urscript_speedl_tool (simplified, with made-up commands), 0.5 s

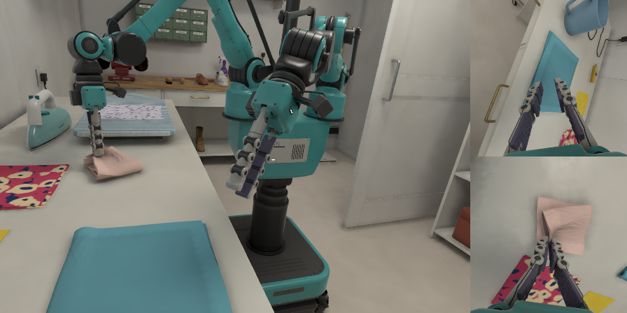R -342 285 752, 8 99 -11, 60 -14 -79, 3. L 27 197 423, -36 77 -53, -42 -64 -64, 26. Camera 1136, 3 35 94, 100 -8 0

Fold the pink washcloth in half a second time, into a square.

right: speedl(in_tool([0.003, -0.003, -0.020, 0.00, -0.01, 0.00]), a=5)
right: rq_move(159)
left: speedl(in_tool([0.000, 0.000, 0.000, 0.00, 0.00, 0.00]), a=5)
left: rq_move(197)
